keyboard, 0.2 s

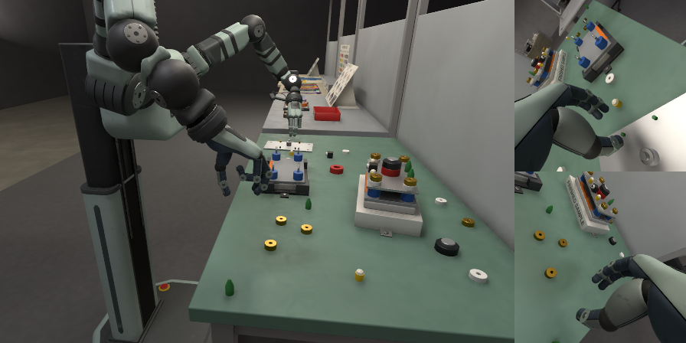R -25 231 503, 0 100 0, 97 0 23, 38, tips 12 14 104, 20 64 105, 5 65 105, -8 34 55. L 137 321 1231, 0 100 -2, -6 2 100, 34, tips 13 -16 104, 20 -63 106, 5 -63 105, -8 -34 55. Base. Camera 1248, 0 37 93, 100 -1 0

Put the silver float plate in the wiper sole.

L> f9 w27 e8 x1
